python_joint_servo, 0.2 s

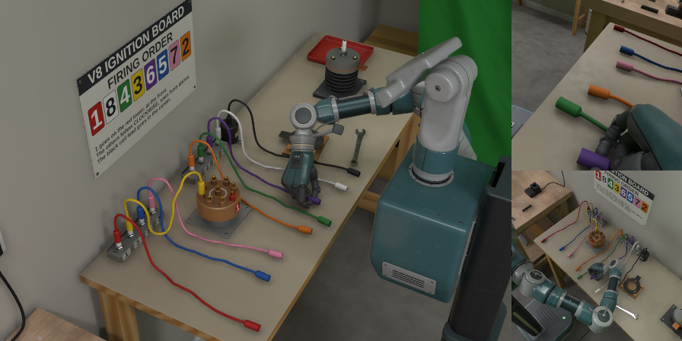R joints 54 69 -71 101 117 -77 -60, 369 -227 -3, -36 0 -93, 1 100 0, 3, tips 18 34 105, 18 60 107, 6 44 64, -10 41 57, -21 41 51. Torso joints 674. Base. Camera -128 1003 1209, 36 -68 -64, -88 -48 0
arm.servo_j([0.934, 1.207, -1.232, 1.771, 2.051, -1.339, -1.053])
arm.gripper.move(0.003)
arm.move_thumb(0.018, 0.034, 0.105)
arm.move_index(0.018, 0.060, 0.107)
arm.move_middle(0.006, 0.044, 0.064)
arm.move_ring(-0.010, 0.041, 0.057)
arm.move_little(-0.021, 0.041, 0.051)
torso.move(0.674)
base.move(0.000, 0.000, 0.000)

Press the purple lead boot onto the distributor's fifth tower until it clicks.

arm.servo_j([0.949, 1.221, -1.212, 1.791, 2.065, -1.349, -1.055])
arm.gripper.move(0.000)
arm.move_thumb(0.018, 0.037, 0.103)
arm.move_index(0.020, 0.054, 0.104)
arm.move_middle(0.006, 0.045, 0.062)
